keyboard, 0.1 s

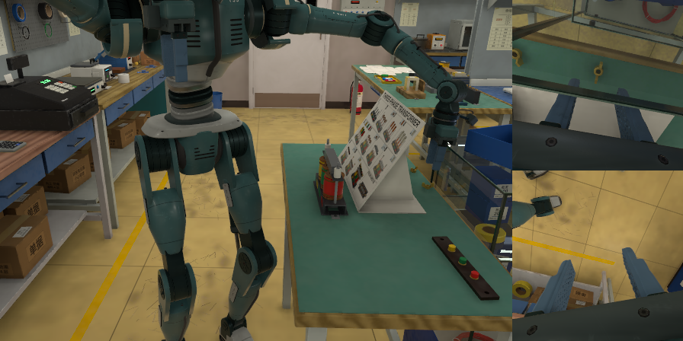R -145 127 789, 0 100 0, 46 0 -89, 57. L 515 444 1168, -8 100 1, -4 1 -100, 43. Base. Camera 525, 0 37 93, 100 0 0

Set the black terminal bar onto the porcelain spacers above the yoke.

L> f7 l3
